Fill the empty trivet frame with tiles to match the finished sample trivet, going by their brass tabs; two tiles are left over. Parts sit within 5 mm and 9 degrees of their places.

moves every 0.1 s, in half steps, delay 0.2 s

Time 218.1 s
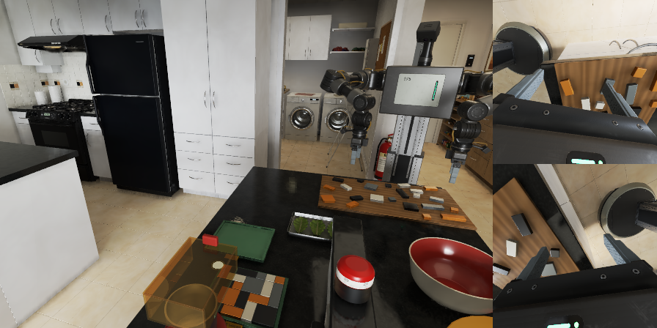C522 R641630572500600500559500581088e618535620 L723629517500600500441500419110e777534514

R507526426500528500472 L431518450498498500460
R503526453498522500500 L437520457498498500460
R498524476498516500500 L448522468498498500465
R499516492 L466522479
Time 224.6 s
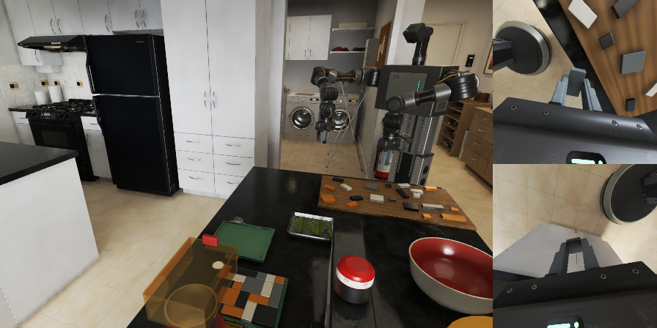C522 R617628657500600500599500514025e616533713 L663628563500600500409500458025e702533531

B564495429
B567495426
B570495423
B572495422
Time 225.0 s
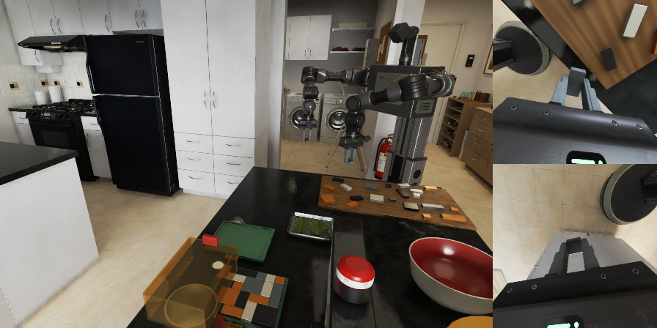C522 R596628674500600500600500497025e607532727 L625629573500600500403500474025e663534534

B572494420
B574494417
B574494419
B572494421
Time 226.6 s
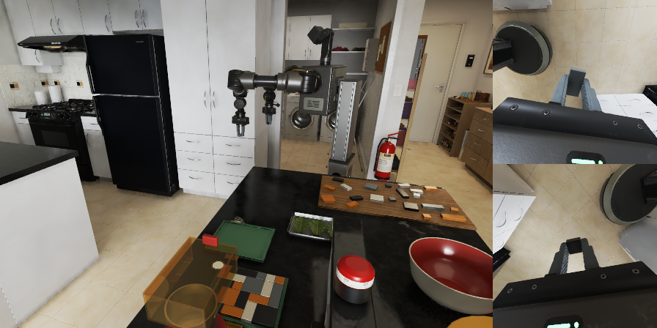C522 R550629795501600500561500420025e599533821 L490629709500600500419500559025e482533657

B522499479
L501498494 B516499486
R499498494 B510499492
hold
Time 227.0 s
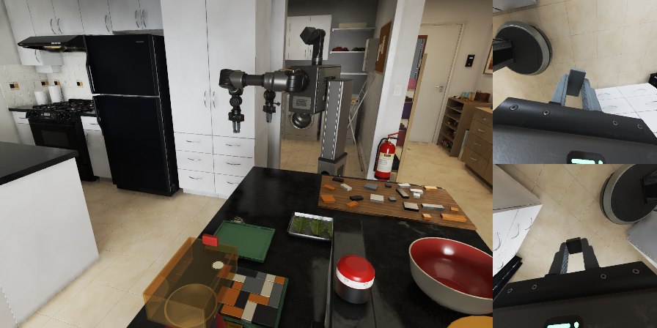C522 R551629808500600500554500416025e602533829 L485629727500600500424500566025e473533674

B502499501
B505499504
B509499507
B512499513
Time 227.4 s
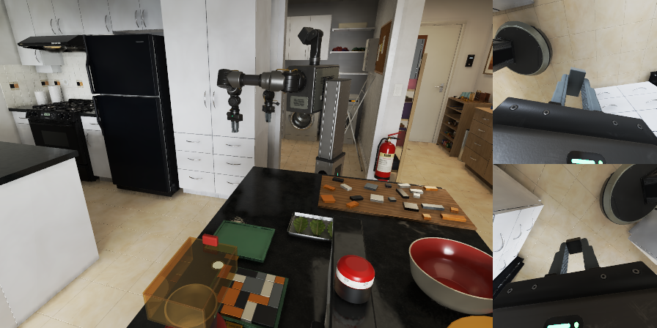C522 R550629809500600500553500415025e600533830 L483629728500600500425500566025e472534675

B516499520
B520500525
R498498498500498500500 L499500496 B524500531
B527500535
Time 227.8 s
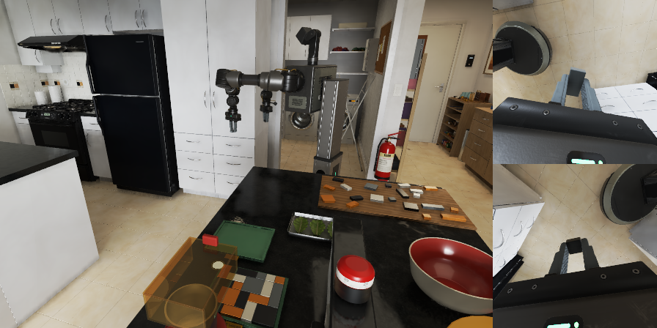C522 R542629811500600500556500417025e590533834 L478628729500600500423500564025e467534674

R498500498 B531501540
R498502500 L498500500 B534501546
B537502549
B540503551
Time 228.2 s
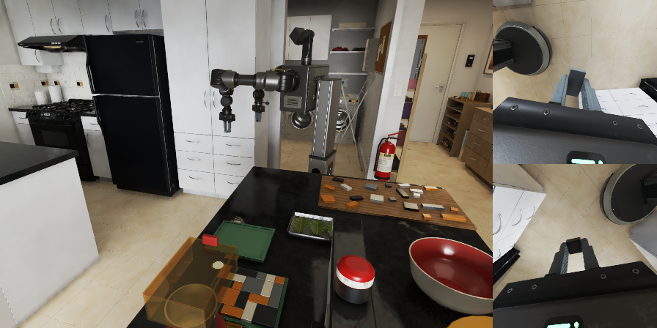C522 R527628812500600500561500421025e575533837 L468628725500600500419500559025e461534671

B544503554
B547503554
B549504556
R498500500 B552504559
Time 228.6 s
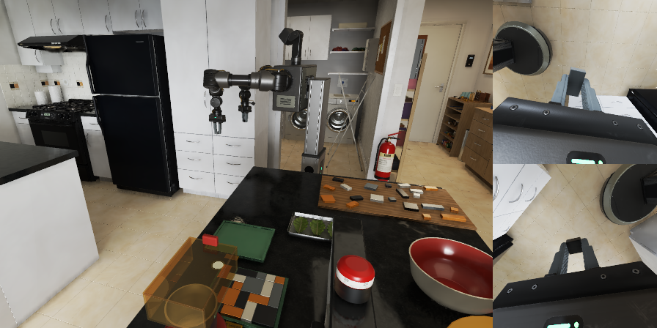C522 R498628809500600500571500430025e542533841 L450628716500600500412500548025e451533661

B555505559
B558505560
B560505562
B562505562
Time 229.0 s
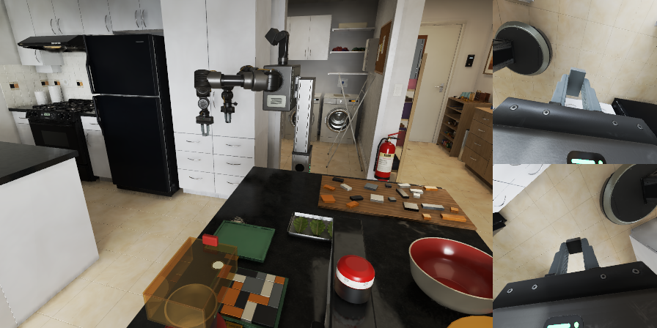C522 R462628802500600500581500442025e501533840 L430628702500600500406500533025e439533648

B564505563
B566506565
B568506567
B568506566
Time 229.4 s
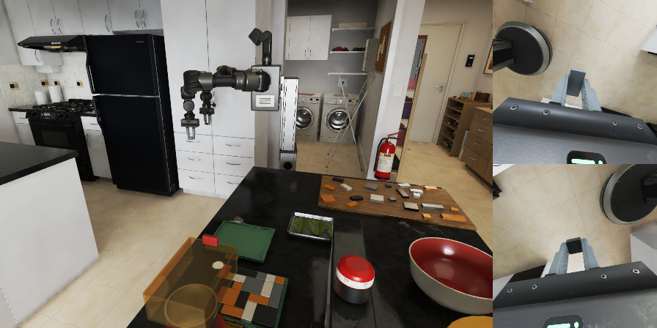C522 R422628785500600500591500458025e453533830 L409628681500600500401500515025e429533630

L501500496 B571506567
B571506568
B572506569
B573506571
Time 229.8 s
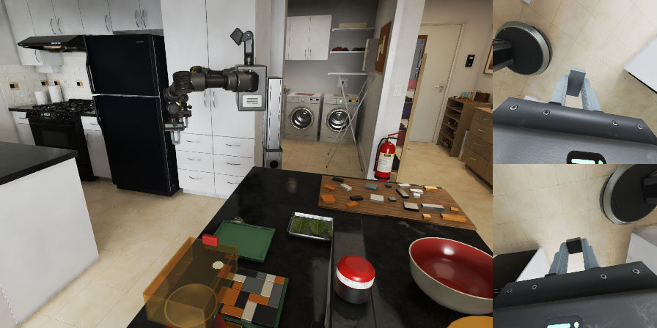C522 R376628755500600500598500481025e390533802 L389628650500600500400500491025e419533602

B574506572
B574506572
B574506571
B574506571
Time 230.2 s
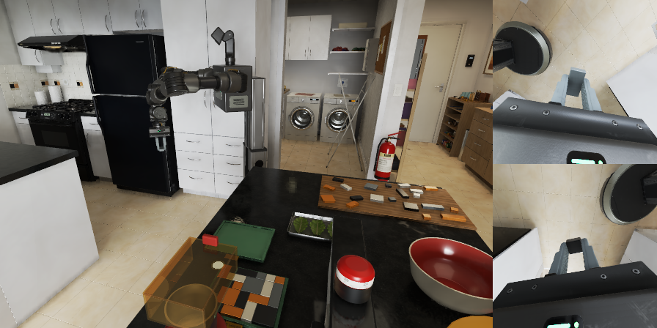C522 R345628723500600500600500500025e355533776 L377628623500600500404500472025e416533584

B574505571
B573505570
B573505571
B573505571
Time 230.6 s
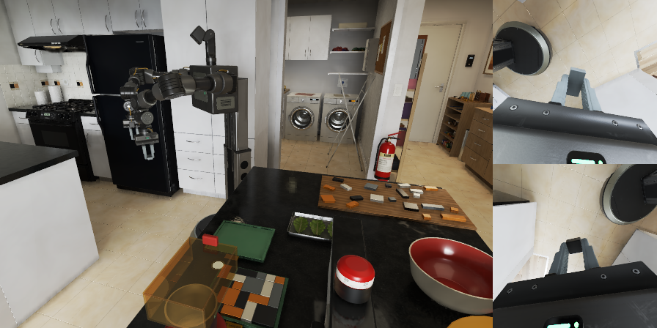C522 R318628678500600500597500522025e315533732 L371628588500600500413500451025e418533559

B572505568
R504498499 B572505570
B571505568
B568504565
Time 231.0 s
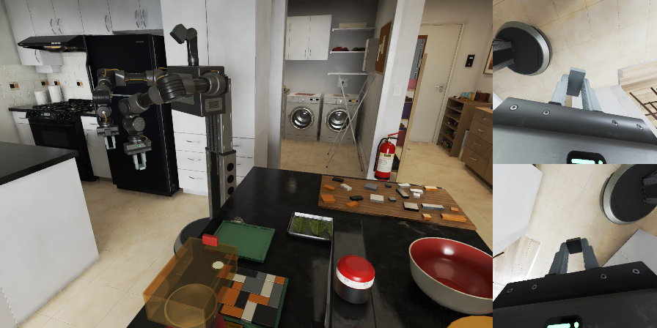C522 R301629630500600500590500543025e287533682 L373628553500600500425500434025e425533535

B567504564
B565504563
B564504562
B562503559
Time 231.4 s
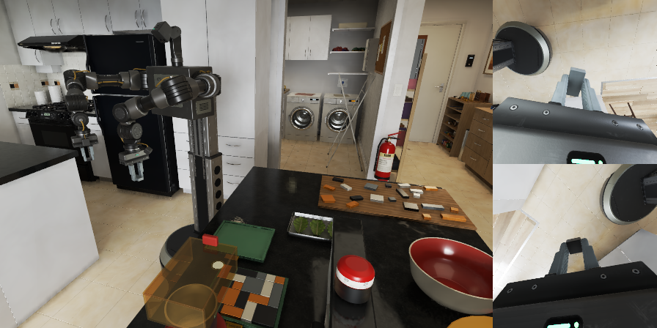C522 R295629581500600500579500561025e270533630 L381629521500600500441500420025e436533515

B560503558
B557503556
L500498502 B556503555
B552502550
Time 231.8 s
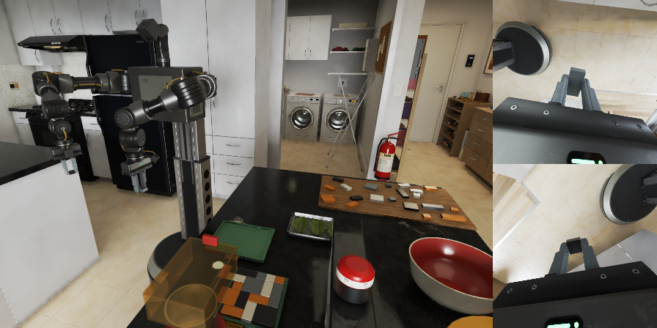C522 R298629538500600500567500574025e265533581 L394629495500600500456500410025e449533499

B550502548
B547502547
B544502544
B542501541
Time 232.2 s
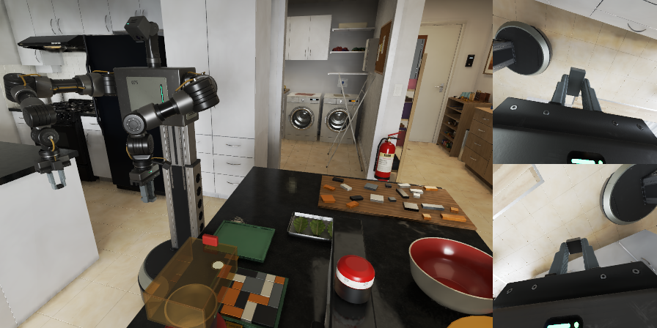C522 R308629502500600500554500584025e268533539 L409629475500600500472500404025e462533487

R500498502 B538501536
B535501534
B532501532
R499498504 B529501528
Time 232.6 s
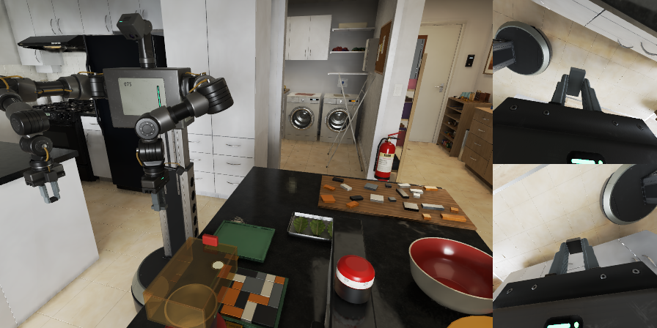C522 R319629474500600500543500590025e275533506 L423629460500600500484500401025e474533479

B525500524
B521500520
L496498503 B518500518
B514500516
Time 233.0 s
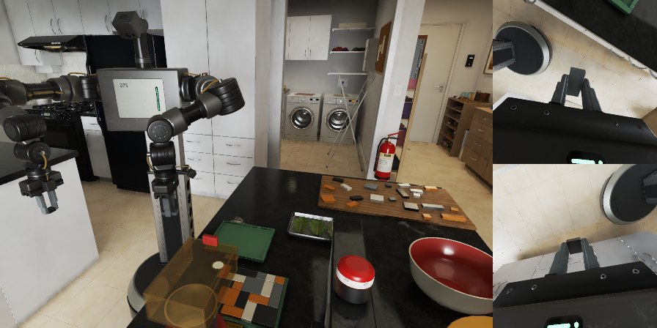C522 R328629456500600500535500594025e281533485 L433629451500600500492500400025e483533475

R498498502 B511500513
B507500509
B503500506
B502500507
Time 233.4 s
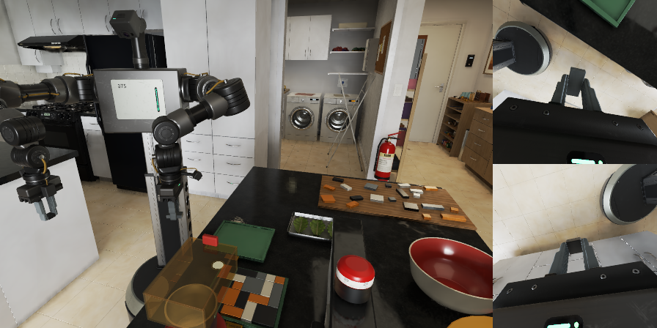C522 R334629447500600500531500595025e286533473 L439629447500600500497500400025e488533472

B504500517
B508500530
R506500497 B512501544
L508504497 B516501555
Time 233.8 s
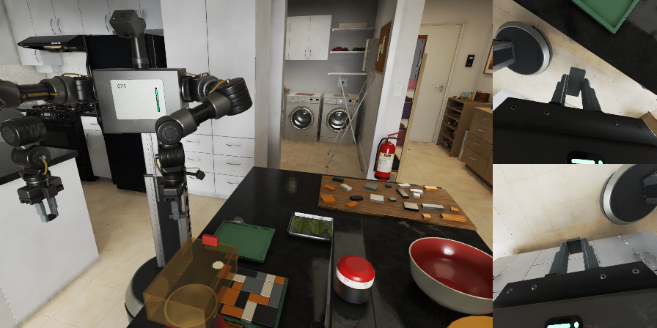C522 R338628445500600500527500596025e291533466 L443628448501600500500500400025e492533475

R508502497 B518501563
L504500501 B520501569
B521501573
R500498502 B521502576
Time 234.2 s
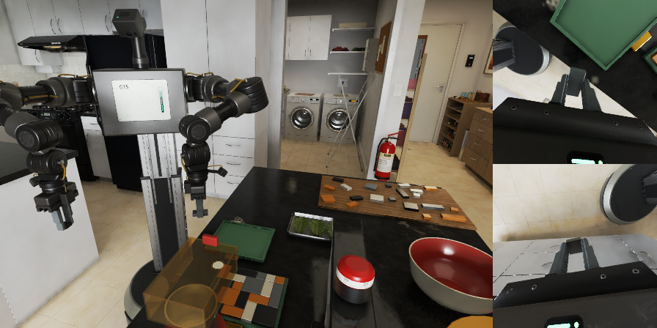C522 R359629432500600500513500599025e307533449 L462629451500600500515500401025e505534485

B521502575
R502498502 B520501571
B518501562
B515501554
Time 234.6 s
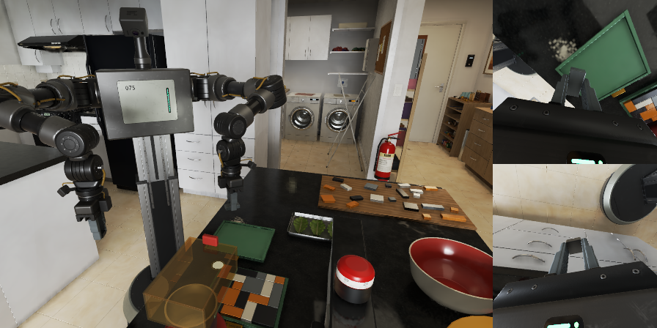C522 R396629420500600500489500599025e346533422 L492628464500600500539500408025e528533509

B512501543
R494498501 L496498501 B507501529
L496498499 B503500515
R494500501
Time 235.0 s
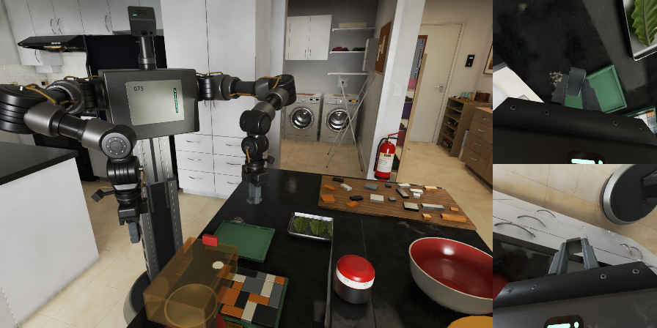C522 R420628417499600500474500597025e366533413 L508629474500600500551500414025e535534523

R494500501 L494496499
hold
hold
hold
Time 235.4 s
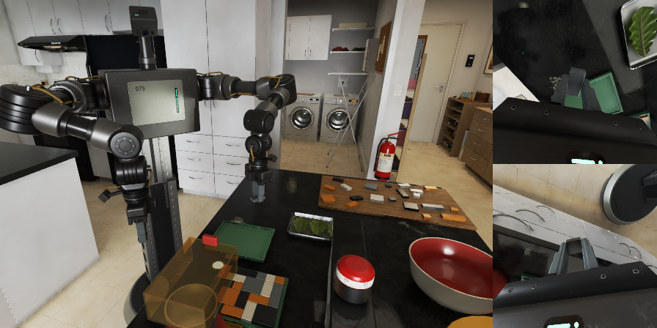C522 R421628418500600500473500596025e367533412 L509628475500600500553500415025e536534523

R478498514 L488502486500492500500
R457498525 L470504466500484500500
R461498520 L449506445500474500500
R481500507 L439508433500470500500
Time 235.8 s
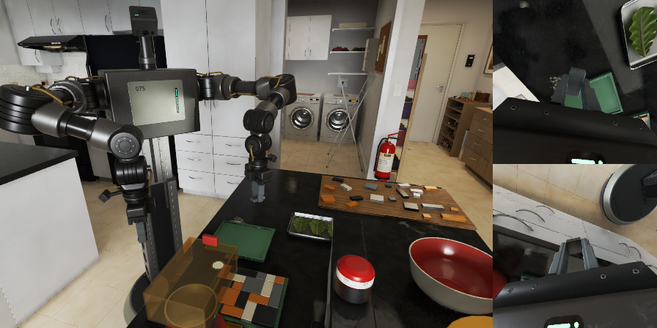C522 R419628419500600500473500596025e363533412 L508629473500600500556500417025e533534520

L436512425498466500500
L440514426498464500500
L438512429500464500500e425504435
L434510429500464500500e418500432
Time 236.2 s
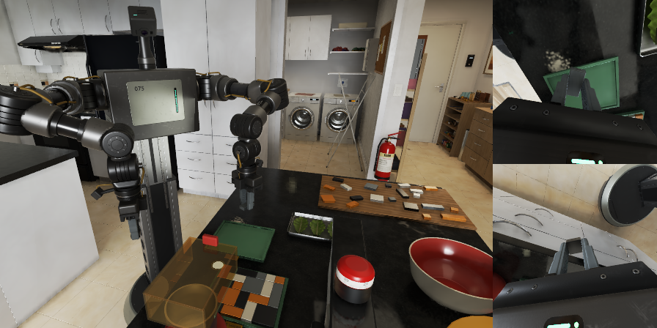C522 R415628421500600500473500596025e362533411 L497630462500600500570500428025e525538510

L434510427500466498500e413506439
L436514427498466500500e417520446
R498502500 L446522438498470500500e422528456
L458524450498474500500e429524463
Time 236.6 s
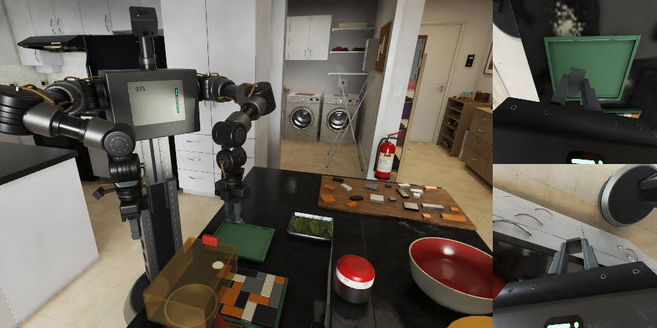C522 R415628421500600500473500596025e362533411 L483633446500600501587500451025e504541494

R502500502 L473526470500480500500e448528478
L490522485500486498500e470522489
L495516497
hold
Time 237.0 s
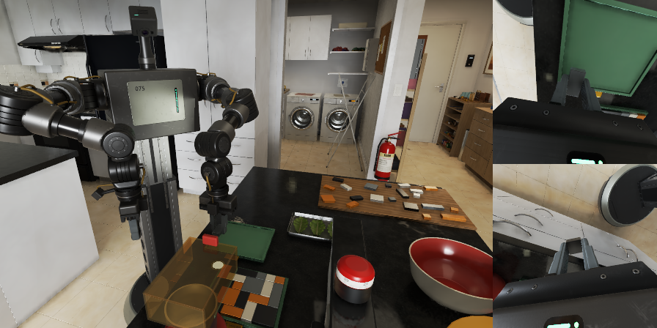C522 R415629421500600500473500596025e362533411 L475638437500600500594500466025e493546489

L500500500498500500500
hold
hold
hold
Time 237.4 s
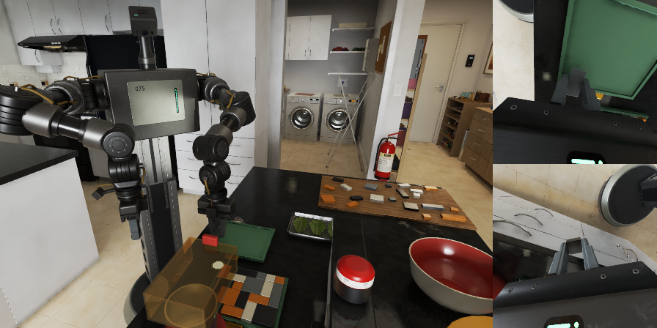C522 R415628421500600500473500596025e362533411 L474640436500600500595500468025e493546489

L500516500
L500530500
L500536500
L500528500
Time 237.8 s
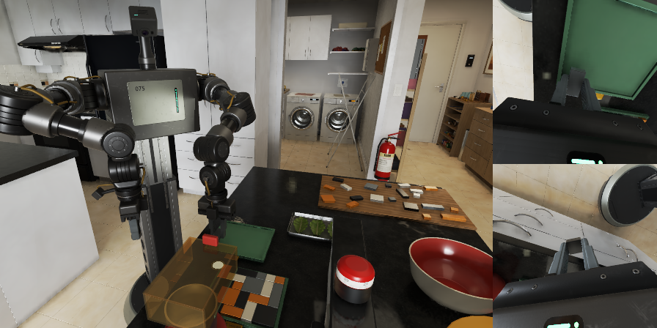C522 R415628421500600500473500596025e362533411 L475641436500600500595500468025e493547489

L500522500
L500518500
L499510496
L497504494
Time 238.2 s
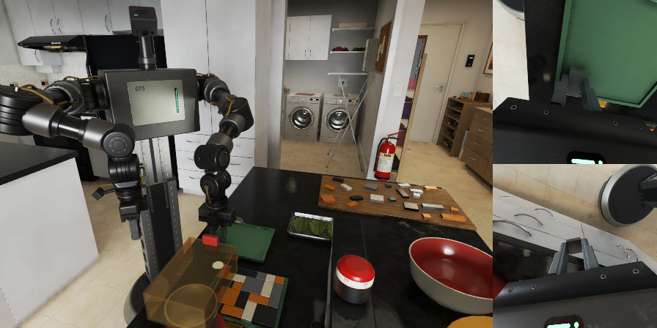C522 R415628421500600500473500596025e362533411 L475647436500600500595500468025e491551489

hold
hold
L500502500
L500502502500500502510
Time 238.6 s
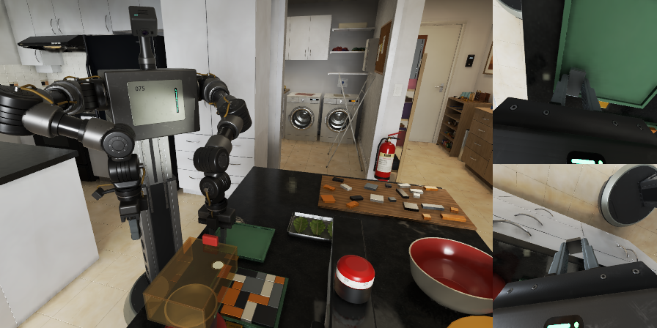C522 R415628421500600500473500596025e362533411 L474648435500600500595500468025e489553489

L500502502500500500505
L500500502500500500500
hold
hold
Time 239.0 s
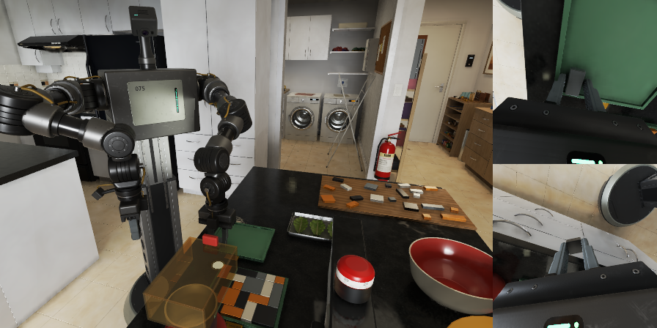C522 R415628421500600500473500596025e362533411 L474649435500600500595500468035e489553489

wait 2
L500496500503500504500
L500494500504500510500
L500494500504500514500
L500494500504500514500
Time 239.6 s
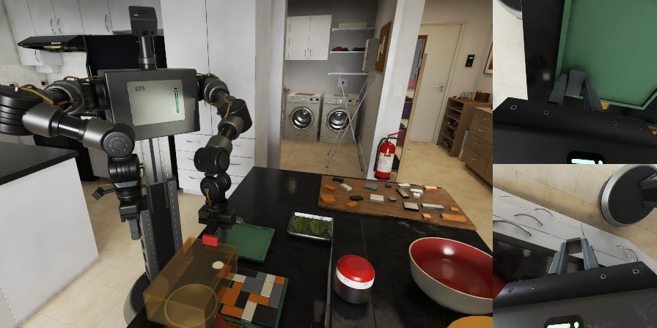C522 R415628421500600500473500596025e362533411 L474648435498600501595502468030e489553489

L496496503504500510500
L492498503
L486500504
L481500507
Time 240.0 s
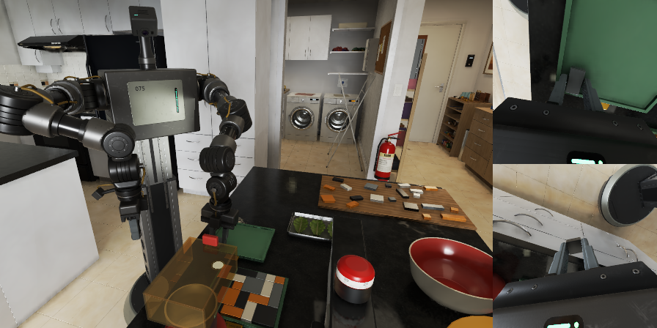C522 R415628421500600500473500596025e362533411 L474647435491600503594510468030e489553489

L481500507
L485500506
hold
hold
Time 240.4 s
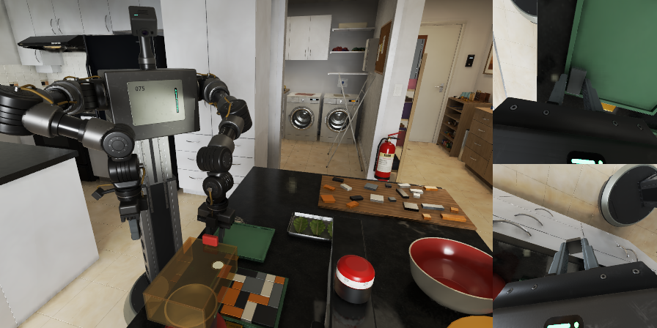C522 R415628421500600500473500596025e362533411 L471647437490599503594510468030e490553489

L502500500
L506498499
L506488499
R502500502 L507474503
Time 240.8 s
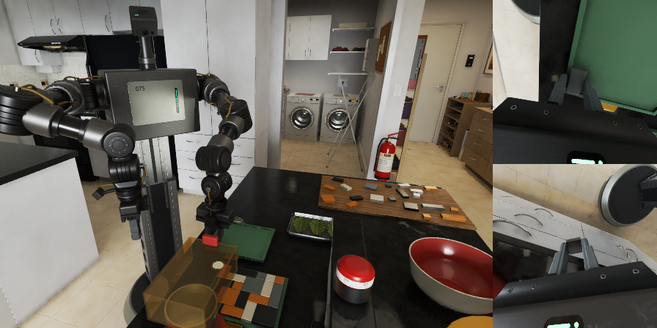C522 R415628421500600500473500596025e362533411 L470647437490599503594510468030e490553489

R521502505500506500500 L522454521500500498500
R544504511500512500500 L541438544497500494500e586448531
R572506517500518500500 L561446565497500494500
R591506522498522500500 L571464580497500494500
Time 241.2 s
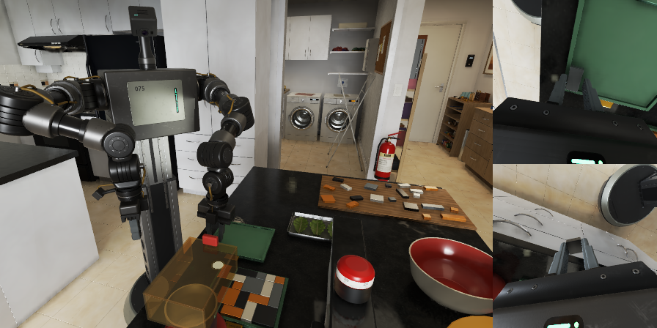C522 R416629421500600500474500597025e363533412 L472642438491600503594510468030e494550490

R599508523498526500500 L576480587499500494500e595468566
R599508523500526500500 L575484587499500494500e585458564
R596510521500526498500 L572484586499500494500
R594510520500526498500e590512543 L570484586499500494500
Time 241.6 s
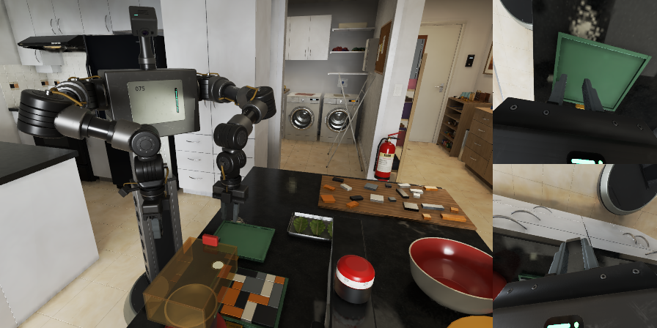C522 R436630426499600500491500600025e384537417 L488634455496600501595504468030e519539505

R595508522500526498500 L573484588
R599508523500526500500 L574486585
R601512525498526500500 L567488581
R596514521498526500500 L555490566
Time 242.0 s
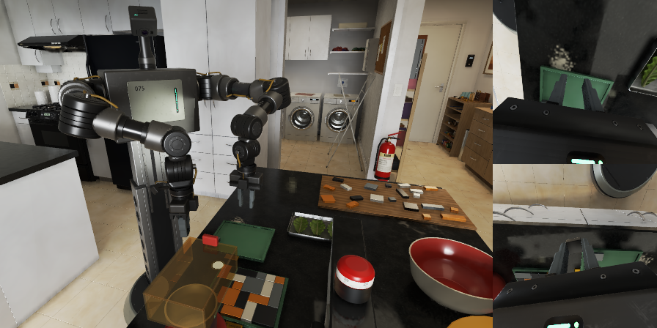C522 R452632429500600501507499600025e397539424 L500631470500600499595500468030e530536516

R584520517498524498500 L540492548
R567522514500520498500 L525494532
R542524508500514498500 L510496515
R521524503498510498500
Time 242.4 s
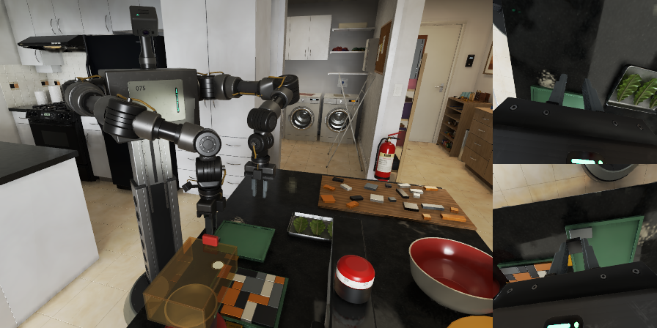C522 R472635433499600500525500597025e416544439 L512629484499600499595501468030e540534531

R506516499 L500500500
hold
hold
hold
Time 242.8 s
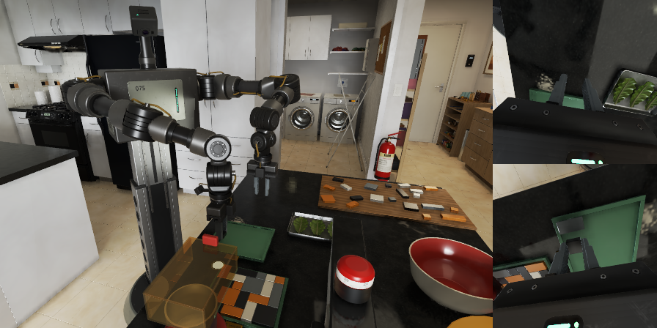C522 R478640435500600499533501594025e422549447 L514629486499600500595501468030e542534533

R500516502
R500532502502500500500 L498498500500500498500
R500536502
R500528500
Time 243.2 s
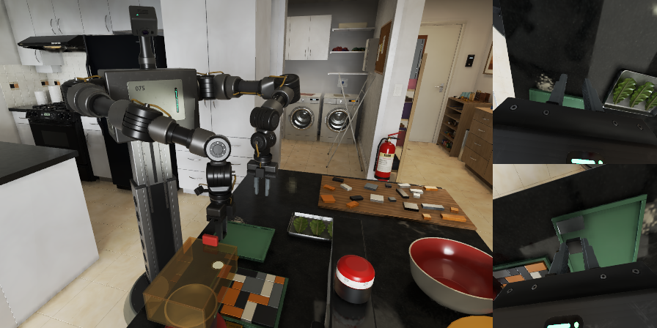C522 R478642435500600500533500595025e423551448 L514628486499600500595501468030e541534533

R500522498 L500500500
R498518500 L500500500
R496510503
R494504503
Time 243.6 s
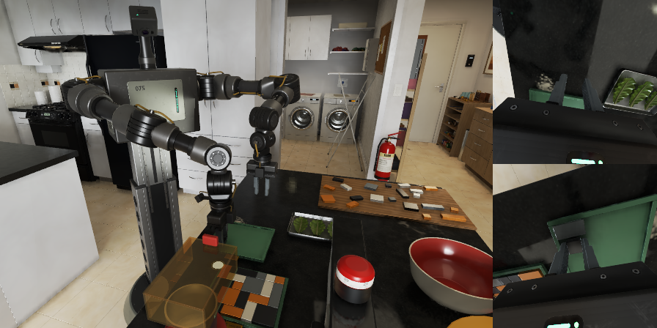C522 R478647435500600500533500595025e423554450 L514628486500600500595500468030e541534533

R494500501
R496500499
R498502500
R498502500500500502510
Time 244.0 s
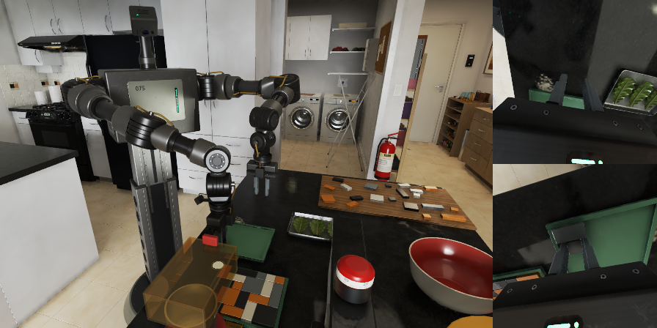C522 R477648435500600500533500595025e422555449 L514628486500600500595500468030e541534533

R498500500500500502505
hold
hold
hold
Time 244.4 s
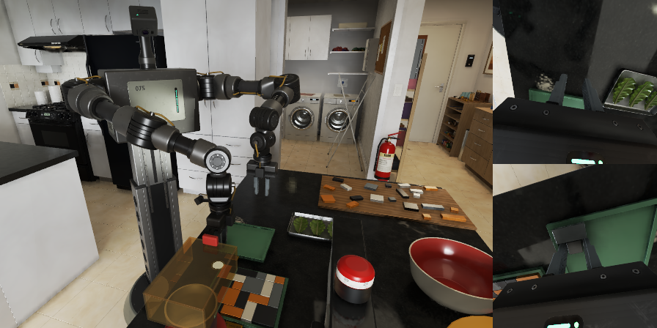C522 R477648435500600500533500595030e423555450 L514628486500600500595500468030e541534533

R502498500494500501500
R502496500490500502500
R500494500486498504500
R500492498486500504500
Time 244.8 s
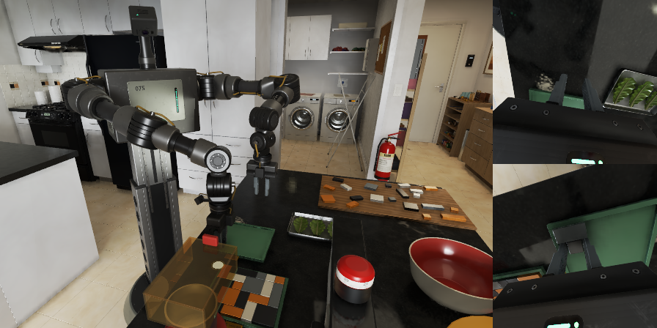C522 R477648435499600498533502595030e423555451 L514628486500600500595500468030e541534533

R498496498490500504500
R497498492
R494500487
R493500481
